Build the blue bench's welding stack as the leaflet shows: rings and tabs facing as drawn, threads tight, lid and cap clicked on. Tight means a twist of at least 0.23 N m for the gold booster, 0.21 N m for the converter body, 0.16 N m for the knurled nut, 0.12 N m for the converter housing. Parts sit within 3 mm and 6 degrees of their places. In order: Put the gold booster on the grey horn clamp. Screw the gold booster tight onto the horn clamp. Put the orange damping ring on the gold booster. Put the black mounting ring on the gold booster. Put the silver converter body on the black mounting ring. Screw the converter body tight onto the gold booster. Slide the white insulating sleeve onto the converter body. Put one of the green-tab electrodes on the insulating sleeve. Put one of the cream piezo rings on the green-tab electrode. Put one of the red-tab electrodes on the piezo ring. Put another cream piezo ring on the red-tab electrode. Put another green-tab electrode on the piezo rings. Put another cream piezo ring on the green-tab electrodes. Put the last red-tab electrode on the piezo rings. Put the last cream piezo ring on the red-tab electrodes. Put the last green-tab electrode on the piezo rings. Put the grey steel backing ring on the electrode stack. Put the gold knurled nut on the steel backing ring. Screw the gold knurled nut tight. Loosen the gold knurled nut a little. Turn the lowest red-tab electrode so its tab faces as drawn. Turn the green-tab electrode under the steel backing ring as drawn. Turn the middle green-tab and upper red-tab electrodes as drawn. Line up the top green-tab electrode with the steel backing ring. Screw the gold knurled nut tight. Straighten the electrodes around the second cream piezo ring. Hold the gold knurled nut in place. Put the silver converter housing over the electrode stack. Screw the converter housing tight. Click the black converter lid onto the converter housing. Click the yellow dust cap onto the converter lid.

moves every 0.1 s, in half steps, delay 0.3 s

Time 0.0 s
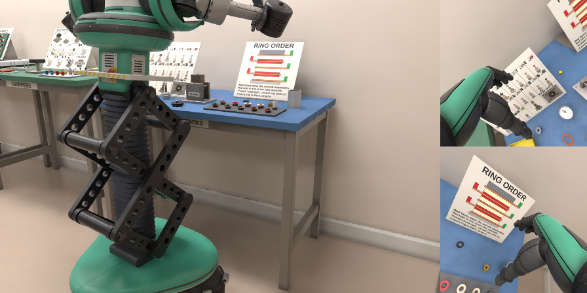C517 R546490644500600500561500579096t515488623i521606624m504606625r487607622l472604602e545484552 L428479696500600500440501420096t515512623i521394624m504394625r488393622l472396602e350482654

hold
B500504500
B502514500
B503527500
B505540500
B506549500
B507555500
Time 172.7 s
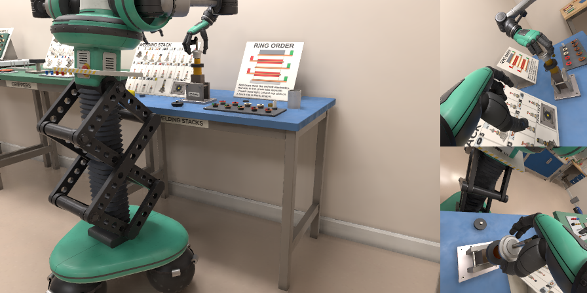C517 R477513668499600501416500446053t516512624i524580625m507580625r490540566l479539560e503466605 L422498706542591495410542512047t515496625i515410625m507457574r490460566l478461560e306466676

Rt500509499i499496499m500497499r500500499l500500499
R503500501t501516498i499494499m500495498r500500497l500500497
R501500502500500500500t502518498i499493499m500493499l501500497
Rt502516498i499492499m500493499r500500497
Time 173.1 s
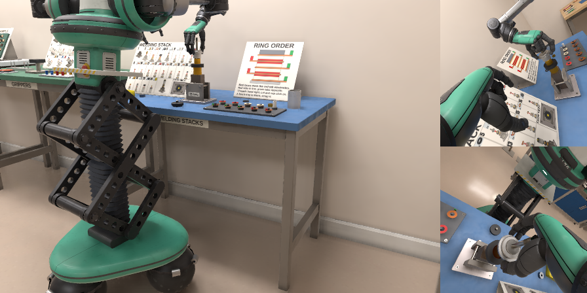C517 R477513668500600500438500421050t515512624i524577625m506577625r490540566l479539560e499464609 L422498706542590495410543512047t515496625i515410625m507457574r490460566l478461560e306465676

Rt502517498i499490499m500491498r500500497l501501497
Rr500500497
R500500500500516500500r500500497l500500498
R500500500500556500500r500500497l500500498
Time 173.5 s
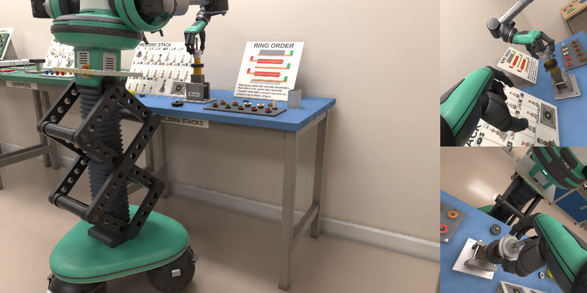C517 R477513668500600500438500421047t514515624i524577625m506577625r490540563l479539557e499464609 L422498706542590495410543512047t515496625i515410625m507457574r490460566l478461560e306465676

R500500500500592500500e551506441
R502500499500608500500
R500500500500610500500r500501498l500501498e557496411
R500500500501610502500
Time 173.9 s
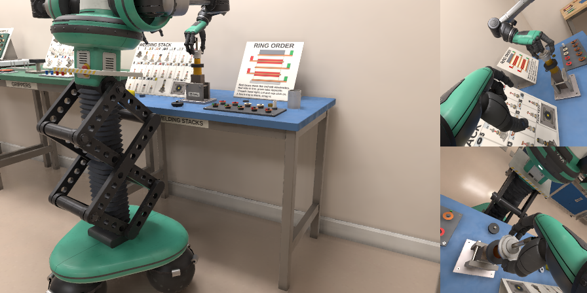C517 R477513668500600500421500439047t515514624i524577625m506576625r491540559l479540553e504465603 L422498706542590495410543512047t515496625i515410625m507457574r490460566l478461560e306465676

R500500500503610501500e545488405
R500500500503610501500t503517497r499501499l500501499
R500500500501608502500e524470414
R500500500501604502500
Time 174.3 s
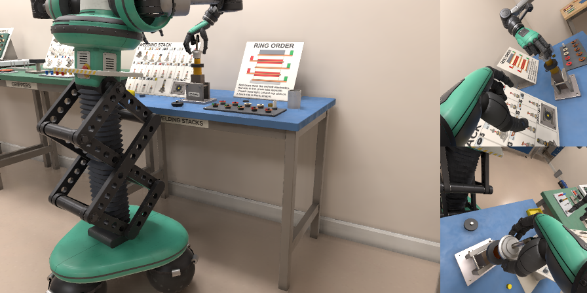C517 R477513668501600500401501512047t514514624i524576625m506576625r491541557l479541551e514464585 L422498706542590495410543512047t515496625i515410625m507457574r490460566l478461560e306465676

R500500500502598499500r500502500e504444447
R500500500502592499500
R498500501502588499500
R498500501500586500500
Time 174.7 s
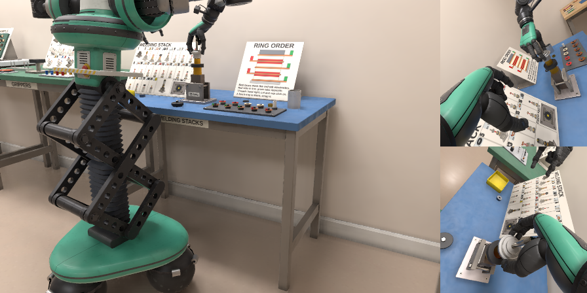C517 R477513668500600500436500576047t515514624i524576625m506576625r490541556l478542551e517456571 L422498706542590495410543512047t515496625i515410625m507457574r490460566l478461560e306465676

R497500499500588500500e495486512
R500500500499592498500
R500500500499600498500
R498500501501606497500
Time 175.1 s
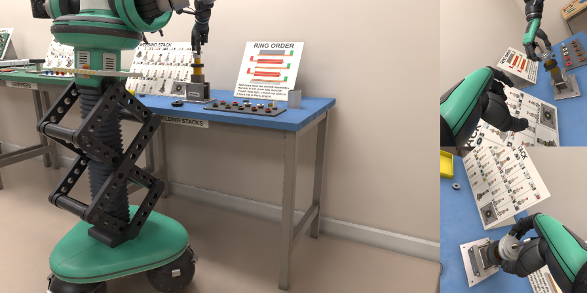C517 R477513668499600500492500600047t515514624i524576625m506576625r490543556l478542551e516449570 L422498706542591495410543512047t515496625i515410625m507457574r490460566l478461560e306465676

R498500501501610497500e461476589
R500500500498610497500
R500500500496610498500e444478595
R500500500498604497500t503514499i500494499m500495499e443486586
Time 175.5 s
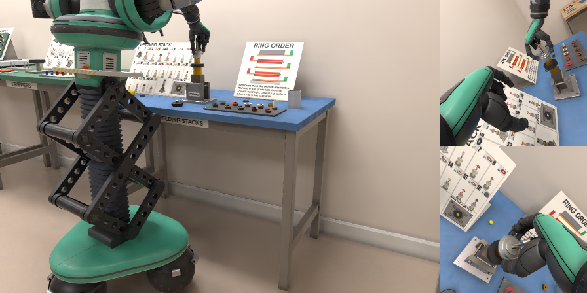C517 R477513668499600501559500580047t514514624i524576625m506576625r490543556l478542551e511446582 L422498706542591495410542512047t515496625i515410625m507457574r490460566l478461560e306465676

R498498501498568497500t501505500i500498500m500498500
Rt500499500i500501500m500501500
Ri500501500m500501500
R500500500500500500500t501498500i500502500m500501500
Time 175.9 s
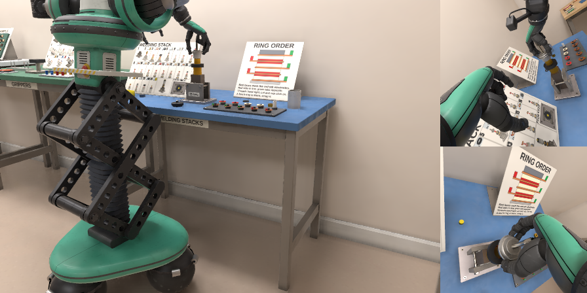C517 R477513668500600501598500520048t514514624i524576625m506576625r490543556l478542551e502443598 L422498706542591495410543512047t515496625i515410625m507457574r490460566l478461560e306465676

Rt501498500i500502500m500502500
Rt501495500i500507500m500506500r500499501l500499501
Ri500507500m500507500r500498504l501497503
Rt501498500l500498505
